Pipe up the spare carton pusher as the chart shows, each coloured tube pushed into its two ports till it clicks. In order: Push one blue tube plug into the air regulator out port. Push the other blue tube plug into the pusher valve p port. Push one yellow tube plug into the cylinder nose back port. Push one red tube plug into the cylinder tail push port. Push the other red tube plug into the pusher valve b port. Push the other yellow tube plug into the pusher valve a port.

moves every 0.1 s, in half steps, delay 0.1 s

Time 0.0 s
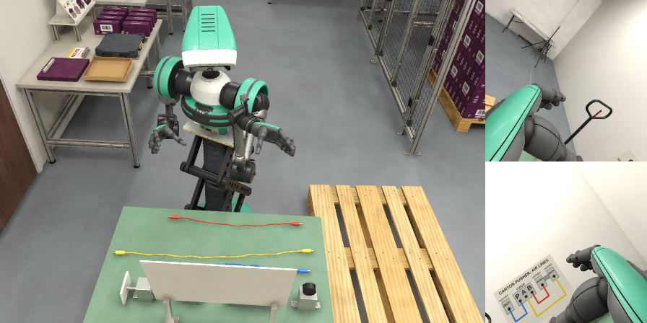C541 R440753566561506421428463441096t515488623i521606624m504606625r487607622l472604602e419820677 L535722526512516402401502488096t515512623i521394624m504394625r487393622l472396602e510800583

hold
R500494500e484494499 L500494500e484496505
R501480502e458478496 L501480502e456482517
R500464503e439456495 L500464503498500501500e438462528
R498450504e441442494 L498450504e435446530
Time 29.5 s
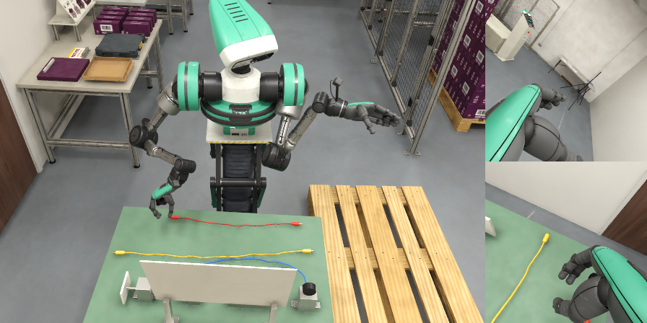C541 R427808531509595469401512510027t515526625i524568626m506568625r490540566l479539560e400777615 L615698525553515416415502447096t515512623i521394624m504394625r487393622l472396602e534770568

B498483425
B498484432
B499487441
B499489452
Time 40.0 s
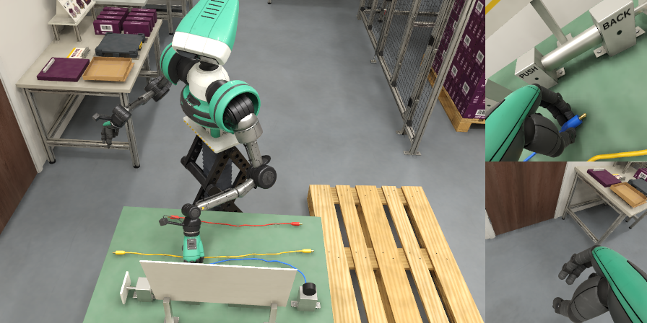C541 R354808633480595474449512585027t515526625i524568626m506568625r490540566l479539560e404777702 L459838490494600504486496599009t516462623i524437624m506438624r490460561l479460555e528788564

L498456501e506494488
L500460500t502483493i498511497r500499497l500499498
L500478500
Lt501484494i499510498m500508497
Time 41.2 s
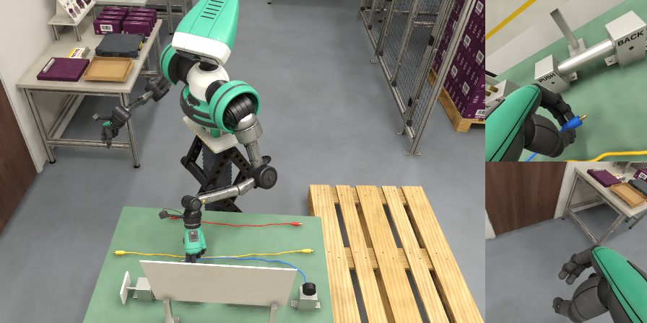C541 R354808633480595474449512585027t515526625i524568626m506568625r490540566l479539560e404777702 L461826491491599506477493597008t515462623i524438625m507439624r490458556l478458551e529788562

L572486500508464507500
L574492500508462507500
L576498499508462507500
L575500497508462507500
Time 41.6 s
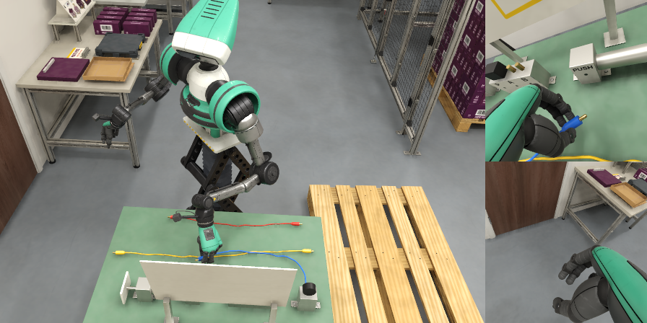C541 R354808633480595474449512585027t515526625i524568626m506568625r490540566l479539560e404777702 L477823490483598507451485586008t515462623i524438625m505440624r490457556l478458551e532788570

L573500499509464509500e509500523
L573500499509464509500
L574500500508462507500
L576500499508462507500
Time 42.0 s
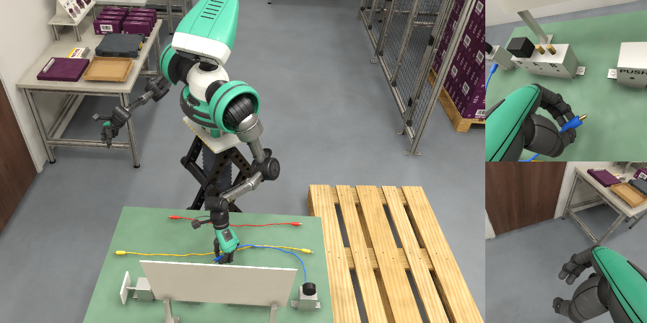C541 R354808633480595474449512585027t515526625i524568626m506568625r490540566l479539560e404777702 L492824490475596508432477569008t515462623i524438625m505440624r490457556l478458551e533788575

L574500500508462507500
L574502500508464507500e515494507
L574504500508464507500e527488500
L576504499508462507500e520490500
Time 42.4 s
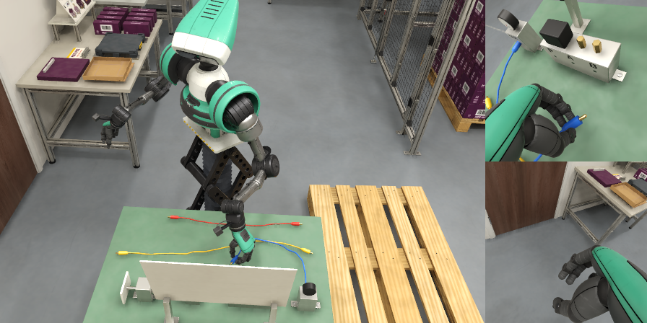C541 R354808633480595474449512585027t515526625i524568626m506568625r490540566l479539560e404777702 L507824490468594505418469548008t516462623i524438625m505440624r490457556l478458551e535787577

L573506499508462507500e504498502
L573508499509464509500e501498502
L573510501509464509500e516492498
L572510500508464507500e522488496
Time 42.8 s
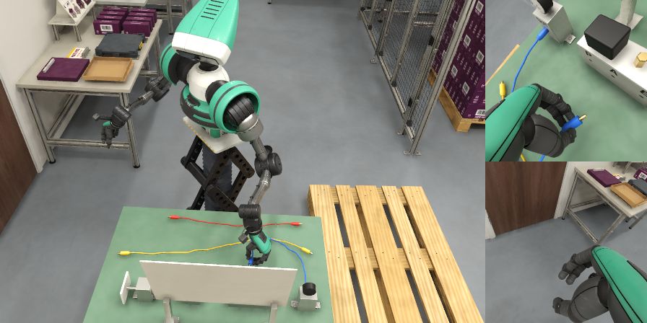C541 R354808633480595474449512585027t515526625i524568626m506568625r490540566l479539560e404777702 L522826490461592501411462524008t516462623i524438625m505440624r490457556l478458551e537787578

L567510500506466505500e514494495
L554508500506472505500e501498494
L530506500504484502500e499500496
L512502499
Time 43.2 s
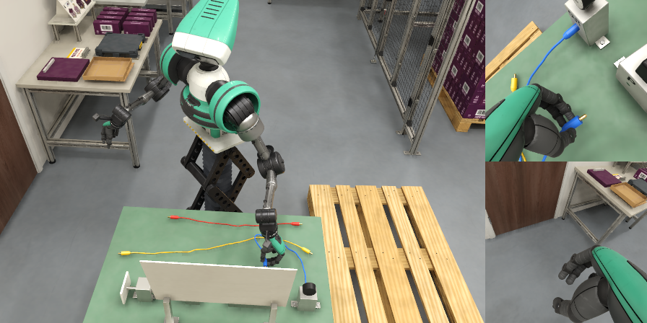C541 R354807633480595474449512585027t515526625i524568626m506568625r490540566l479539560e404777702 L533828490457590497410458504008t516462623i524438625m505440624r490457556l478458551e538786577

hold
L500498500500500500500
hold
hold
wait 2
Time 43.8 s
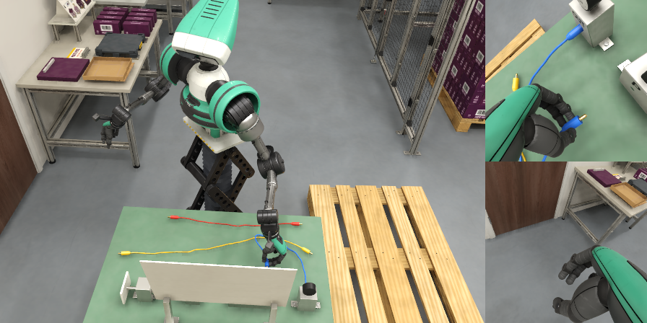C541 R354808633480595474449512585027t515526625i524568626m506568625r490540566l479539560e404777702 L533828490458591497409458504008t516462623i524438625m505440624r490457556l478458551e538786576

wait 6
L499502481498502501500
L499504461498504501500
L497506445500504500500
L496506441499504498500
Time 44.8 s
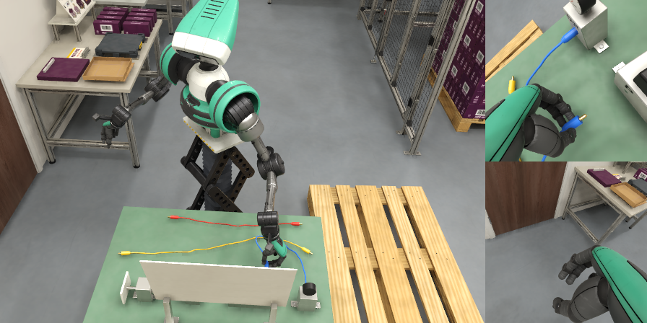C541 R354808633480595474449512585027t515526625i524568626m506568625r490540566l479539560e404777702 L533828485457590497410457506008t516462623i524438625m505440624r490457556l478458551e538785570

L498504442497504500500
L498500450
L499498461500502500500
L499498471
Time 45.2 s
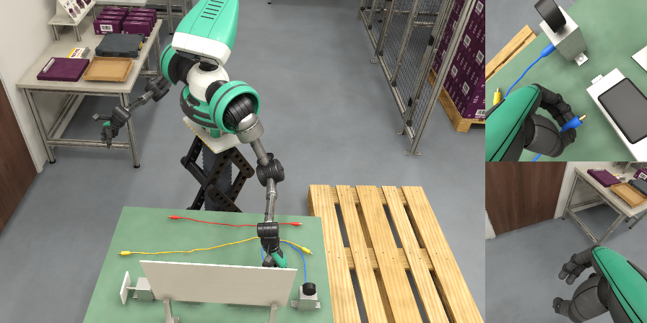C541 R354808633480595474449512585027t515526625i524568626m506568625r490540566l479539560e404777702 L532829474457590498410458508008t516462623i524438625m505440624r490457556l478458551e537784561

Lt502476489i498514495
L500498493
hold
hold
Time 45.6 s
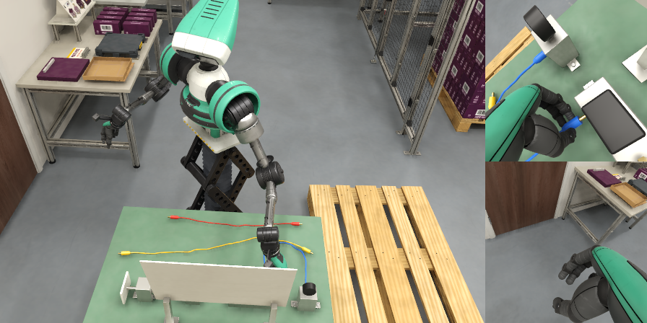C541 R354808633480595474449512585027t515526625i524568626m506568625r490540566l479539560e404777702 L532829471458591498410458509008t515462623i524438625m505440624r490457556l478458551e536783559

hold
hold
hold
L500502503
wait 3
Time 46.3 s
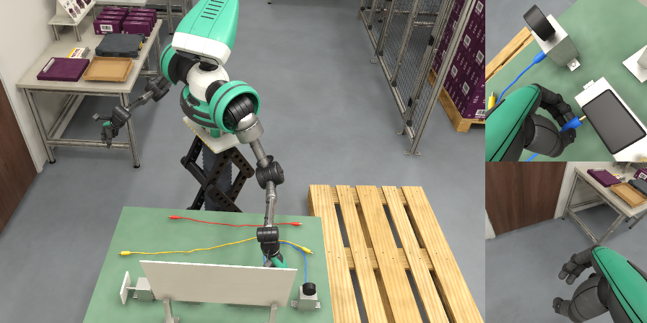C541 R354808633480595474449512585027t515526625i524568626m506568625r490540566l479539560e404777702 L532829471458591498410458509008t515462623i524438625m505440624r490457556l478458551e536783559

L500500497
L501500494
L501498494
L501498494
L500498493
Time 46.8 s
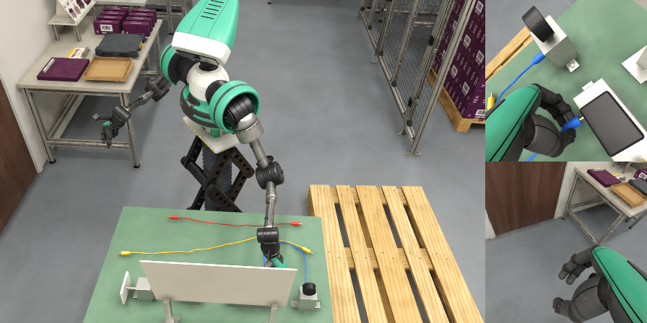C541 R354808633480595474449512585027t515526625i524568626m506568625r490540566l479539560e404777702 L532829470458591498410458509008t515462623i524438625m505440624r490457556l478458551e536783558

L499500491
L500500493
L500498493
hold
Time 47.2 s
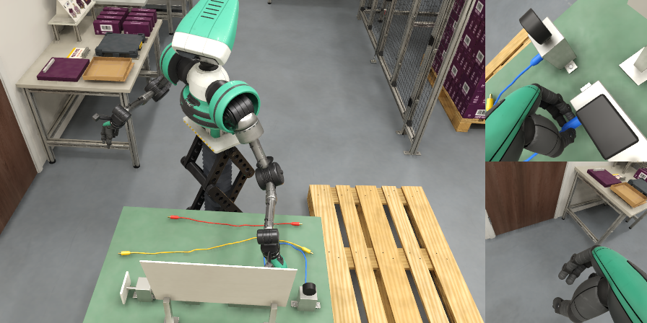C541 R354808633480595474449512585027t515526625i524568626m506568625r490540566l479539560e404777702 L532829469458591498410458509008t515462623i524439625m505440624r490457556l478458551e536783557

L499498496
hold
hold
L498498494t504476490i497514495
L499496491
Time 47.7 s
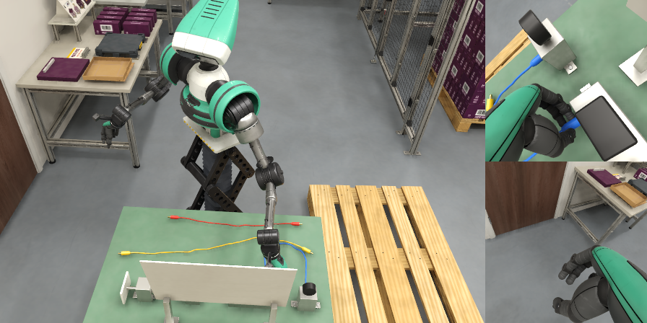C541 R354808633480595474449512585027t515526625i524568626m506568625r490540566l479539560e404777702 L532829468458591499410458508008t514462623i523439625m505440624r490457556l478458551e536782556

L499496488
L498498487
L499500488
L499498488
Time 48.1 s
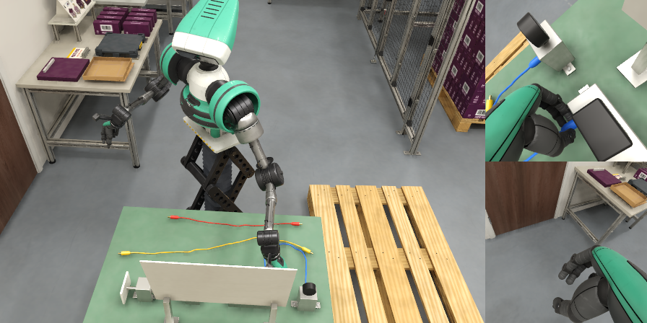C541 R354808633480594474449512585027t515526625i524568626m506568625r490540566l479539560e404777702 L532829467458591499410458508008t514462623i522439625m505440624r490457556l478458551e536782555

L498498487
Lt506475489
L498498487
L497498485
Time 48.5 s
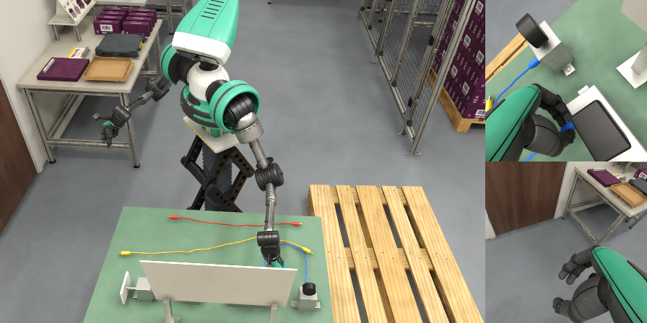C541 R354808633480594474449513585027t515526625i524568626m506568625r490540566l479539560e404777702 L532829467458591499410458508008t513463623i522439625m505440624r490457556l478458551e535782554

hold
L498496484
L498496484
L497496482
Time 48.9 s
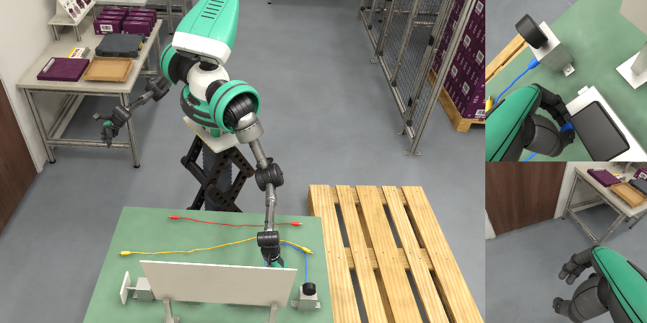C541 R354808634480594474449513585027t515526625i524568626m506568625r490540566l479539560e404777702 L533829467458591499410458508008t513463623i522439625m505439624r490457556l478458551e535782554

hold
L497498482t505475489
L498498484
hold
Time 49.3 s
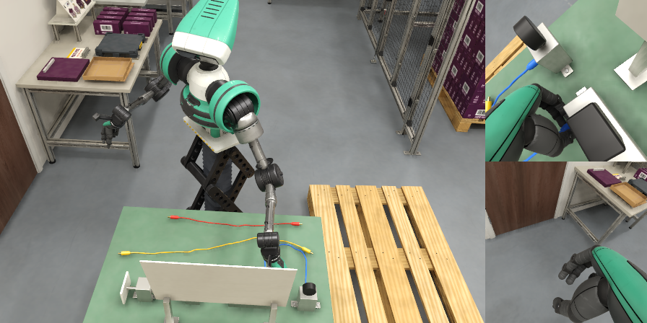C541 R354808633480594474449513585027t515526625i524568626m506568625r490540566l479539560e404777702 L532829466458591499410458508008t513463623i522439625m505440624r490457556l478458551e535781553

L497496485
hold
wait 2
L497496492
L498498501
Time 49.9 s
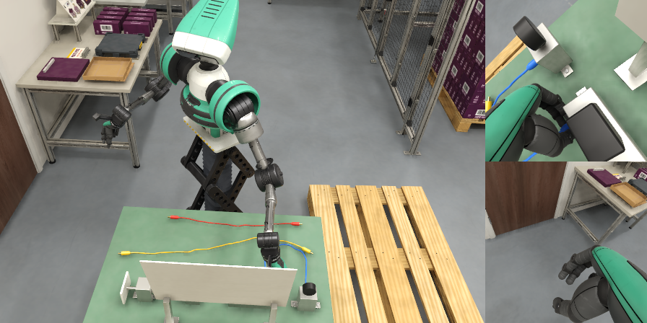C541 R354808633480594474449513585027t515526625i524568626m506568625r490540566l479539560e404777702 L532829466458591499410458508008t512463623i522439625m505439624r490457556l478458551e535781553

L499498506
L498498511
hold
hold
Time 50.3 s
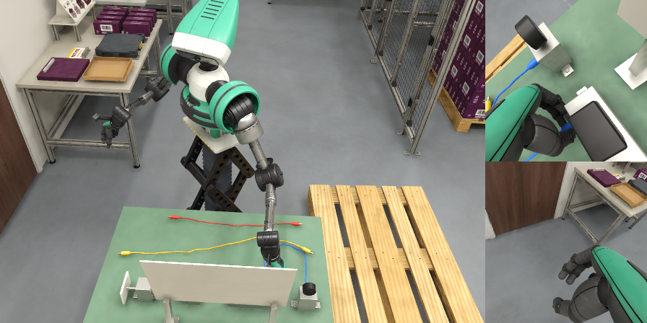C541 R354808633480595474449512585027t515526625i524568626m506568625r490540566l479539560e404777702 L532829466458591498410458509008t515462623i522438625m505440624r490457556l478458551e535782555

L500500507
hold
hold
L500500503t500487495i500507498m500506498
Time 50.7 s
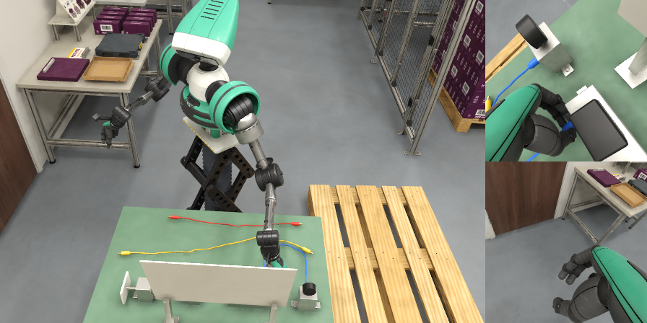C541 R354808633480595474449512585027t515526625i524568626m506568625r490540566l479539560e404777702 L532829466458591498410458509008t516462623i522438625m505440624r490457556l478458551e535782555

L498500501t499500500i499500500m500500501
Lt500501500i500499500m500499500
Lt500501500i499499500m500498500
Lt500502500i500498500m500498499
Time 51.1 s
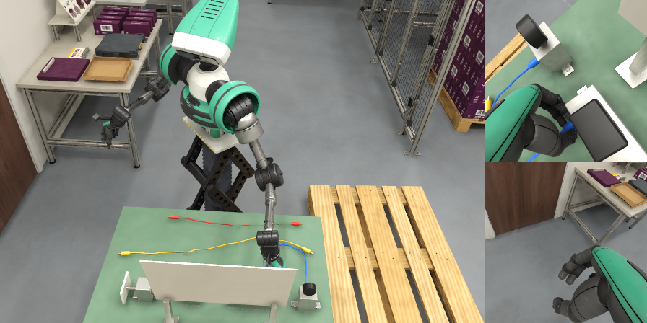C541 R354808633480595474449512585027t515526625i524568626m506568625r490540566l479539560e404777702 L532829467458591498410458509012t516464624i522436625m505438625r490457556l478458551e535782555

L500496500t500502500i500497500m500497500
L504482505t500509500i500494500m500495500r500502503l500500502
L502464513497502500500i501496500r500503504l500501503e517496513
L480452527494508499500t499507500i501499500m501497500r500502507l501502506
L450452537492516496500
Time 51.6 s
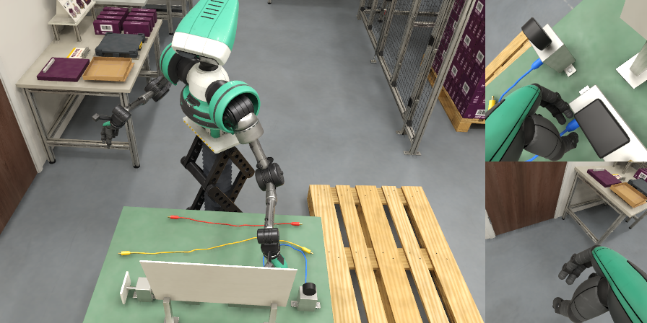C541 R354808633480595474449512585027t515526625i524568626m506568625r490540566l479539560e404777702 L532826468458591498410458509024t516471624i523431625m505433625r490459559l478459553e537782556

L418466537489522495500r500500504l500500503
L400482536486528495500r500500502l500500502
L390492533485530496500t500500501r500500502l500500502
L392494535485530496500r500500502e495510531
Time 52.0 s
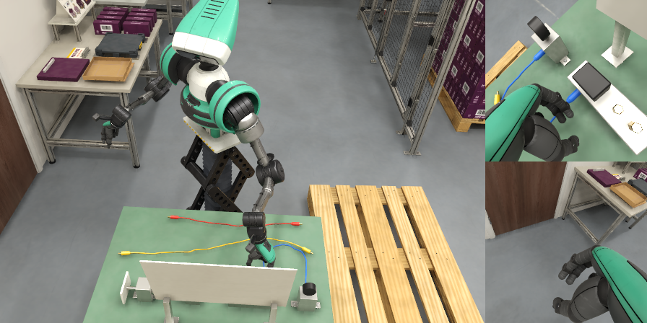C541 R354808633480595474449512585027t515526625i524568626m506568625r490540566l479539560e404777702 L515818476461592496411463528027t515474624i523432625m506432625r490460564l478460558e536785565

L393494533485530496500e498506524
L393496533484530495500l500501501e496506518
L392500535484530495500e492506513
L392506535485530496500e491506509
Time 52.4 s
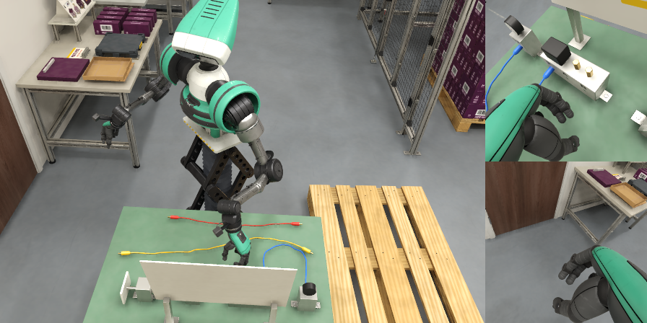C541 R354808633480595474449512585027t515526625i524568626m506568625r490540566l479539560e404777702 L494817483463593493418471550027t515474625i523432625m506432625r490460566l478461559e535786569

L393510533485530496500e490506503
L395512532483530497500e486506498
L395514532482530496500e484508495
L393516533484530495500e477508489
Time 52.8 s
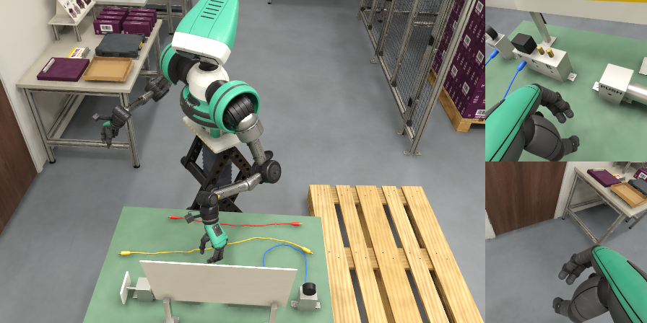C541 R354808633480595474449512585027t515526625i524568626m506568625r490540566l479539560e404777702 L472819489465593490430481569027t515474625i523432625m506432625r490460566l478461560e532788569

L393518533484530495500e472508486
L393516533485530496500e469508485
L396518534485530496500e465510486
L396518534485530496500e459510485
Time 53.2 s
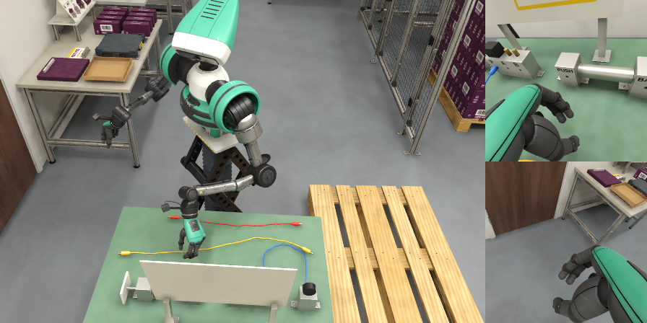C541 R354808633480595474449512585027t515526625i524568626m506568625r490540566l479539560e404777702 L450822496466593487446492584027t515474625i523432625m506432625r490460566l478461560e525790565

L396518534485530496500e455510486
L395516532484530495500e449508485
L395516532484530495500e448506486
L395516532483530497500e445506488
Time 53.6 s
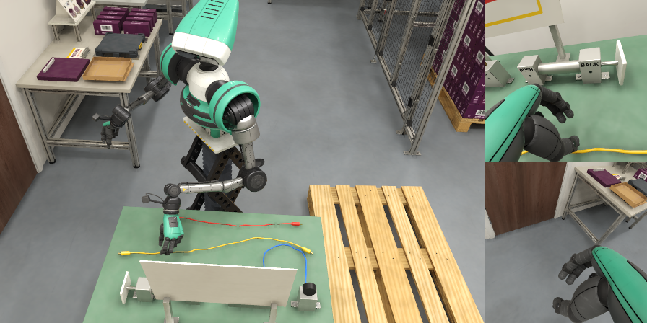C541 R354808633480595474449512585027t515526625i524568626m506568625r490540566l479539560e404777702 L428825503467593483464504593027t515474625i523432625m506432625r490460566l478461560e515791562

L399516532485528496500e446504490
L406514531485526496500
L425510523488522497500
L446508517492516499500
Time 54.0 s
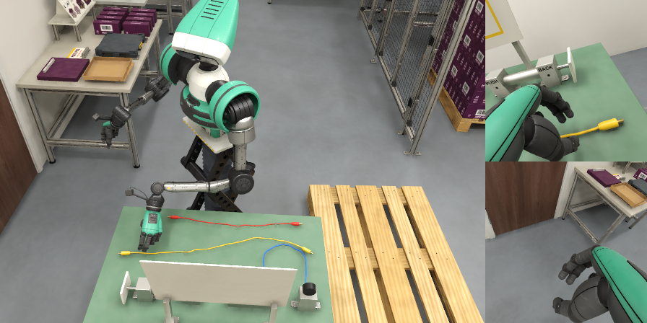C541 R354808633480595474449512585027t515526625i524568626m506568625r490540566l479539560e404777702 L408828509466592479483516597027t515474625i523432625m506432625r490460566l478461560e504792561

L471504508
hold
hold
hold
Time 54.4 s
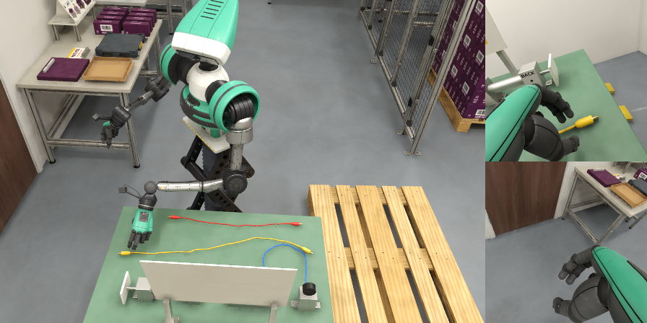C541 R354808633480595474449512585027t515526625i524568626m506568625r490540566l479539560e404777702 L403829511466591478488518598027t515474625i523432625m506432625r490460566l478461560e501792561

hold
L491502487510500490500
L481504477519502479500
L474504472524502472500
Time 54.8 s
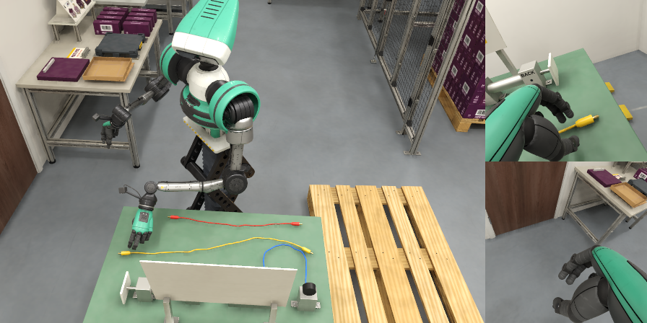C541 R354808633480595474449512585027t515526625i524568626m506568625r490540566l479539560e404777702 L402829510469594482489515598027t515474625i523432625m506432625r490460566l478461560e497791559

L476508473526500471500e432476461
L478514477526500474500e434468454
L485520479524500475500e441468459
L492526489517500483500e460476472
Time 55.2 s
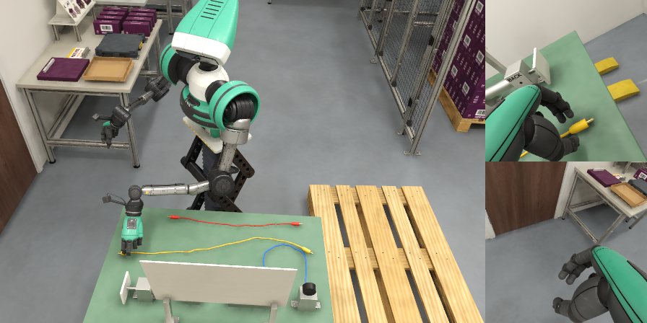C541 R354808633480595474449512585027t515526625i524568626m506568625r490540566l479539560e404777702 L398832505486599497491501600027t515474625i523432625m506432625r490460566l478461560e486787553

L496530495509500491500e482484479
L499526498e496492488
L500518500
L502514503500500500500m500499501
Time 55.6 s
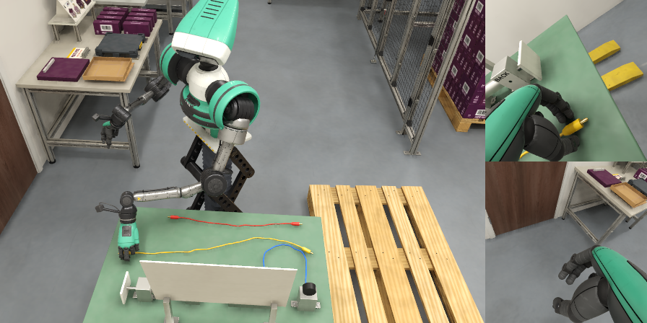C541 R354808633480595474449512585027t515526625i524568626m506568625r490540566l479539560e404777702 L397837504494600505491495599026t515474625i523433625m506433624r490460566l478461560e481783549

hold
hold
Lt500496500i501501501m500501502
Lt500494500i501503501m500503501
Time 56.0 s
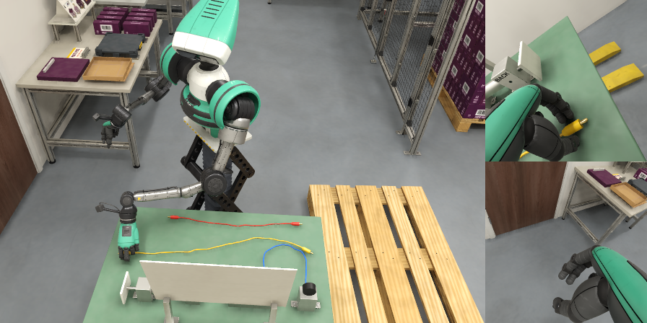C541 R354808633480594474449512585027t515526625i524568626m506568625r490540566l479539560e404777702 L397837504494600504491496599025t515474625i523433625m506433624r490460566l478461560e481783549

Lt500494500i501503501m500503501
Li500504500m500504501
Lt500496499i500503499m500501500
Lt501489497i499507498m500504498r500500498l501499498
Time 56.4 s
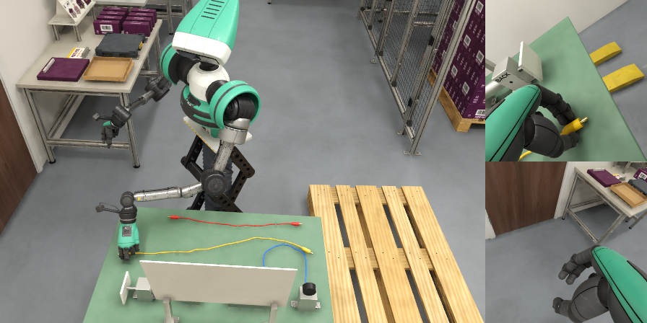C541 R354808633480594474449512585027t515526625i524568626m506568625r490540566l479539560e404777702 L397837503494600503491496599016t515468625i524436626m506437625r490460566l478461560e481783549

L501512504t500500499i500503500m500502500r499500500l501500500
L501498504t500501500i500500501m500499501
L501484504t501494498i499503499m500502499r500500499l500500499
L500466503t501485496i499506498m500505498r500500497l500500497
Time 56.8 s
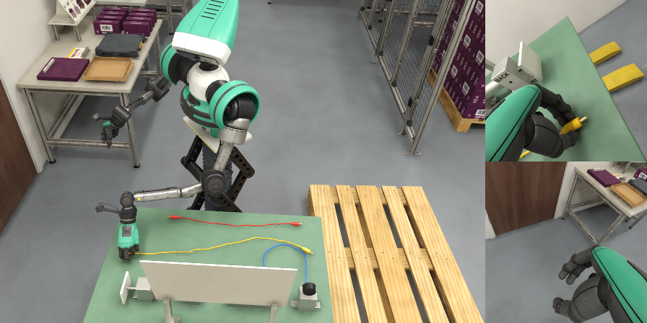C541 R354808633480595474449512585027t515526625i524568626m506568625r490540566l479539560e404777702 L397837504494600504491495599013t515467624i524438626m506438625r489460566l479461559e481784549

L500456500t501485495i499507497m500506497l501500497
L501468502t501492497i500504499m500504499r500500497l501499497
Lt499513504i501496502m500497503r500500502l500500502
Lm500496503r500500502l500500503
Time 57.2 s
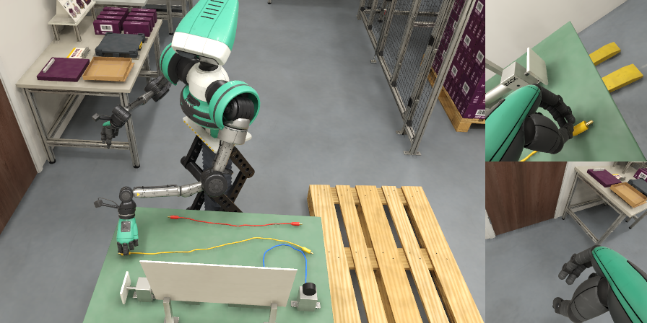C541 R354808633480595474449512585027t515526625i524568626m506568625r490540566l479539560e404777702 L397830504494600505491495599000t516454620i523443624m506443623r490460562l479460556e482783548

Lr500499503l500500503
L499500498r500500502l500500502
L504494502495500506500t500505500i500496500m500495500
L513482508485500516500t500507500i500493500m500493500
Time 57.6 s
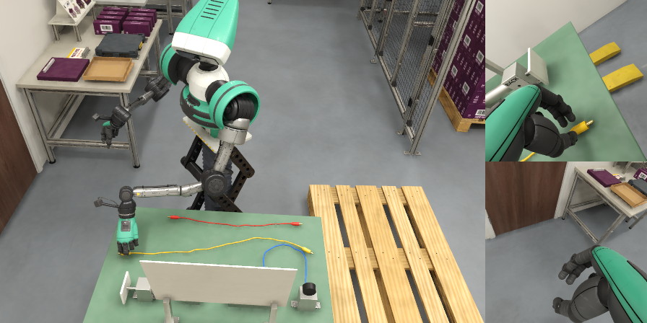C541 R354808633480595474449512585027t515526625i524568626m506568625r490540566l479539560e404777702 L397830504494600505491495599013t515467625i524439626m506439625r490460566l479461559e482784548

L522476516476502525500
L527476520473502527500m500496500
L527490520473500527500
L526510518473500527500e570512511
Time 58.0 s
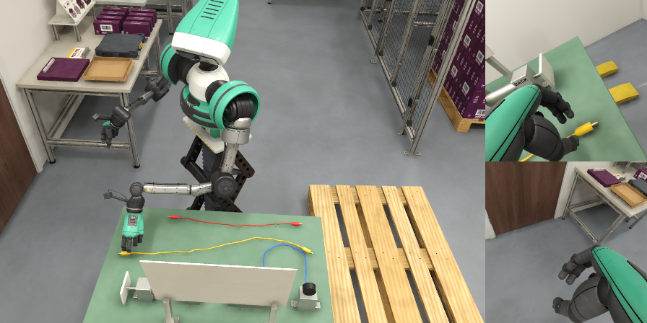C541 R354808633480595474449512585027t515526625i524568626m506568625r490540566l479539560e404777702 L401826507478597489491509599026t515474625i524433626m506432625r490460566l478461560e496788551

L518518514479502523500
L510512507
L501502502498500504500
L500500500
